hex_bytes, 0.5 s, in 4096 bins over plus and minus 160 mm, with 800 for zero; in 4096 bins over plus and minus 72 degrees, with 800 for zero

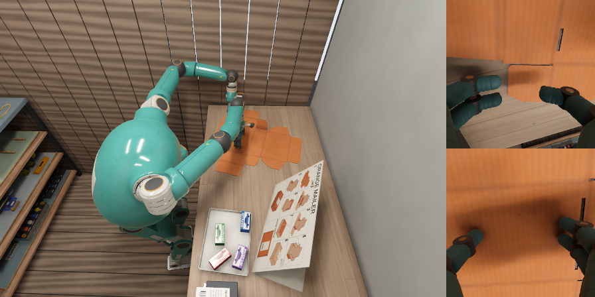R 90 1010 951, 12 99 -5, -30 -2 -96, 94, tips 0 -56 145, 12 55 147, -12 55 146. L 41 992 1160, 0 99 -16, -27 -15 -95, 41, tips 0 29 130, 12 -29 131, -12 -28 131. Base. Camera 1030, -1 75 66, 100 1 0

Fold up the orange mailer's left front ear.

8008008008008008003F08008008008008008008008008007D77EC822800800800AD9800800800800800800800800800800800800
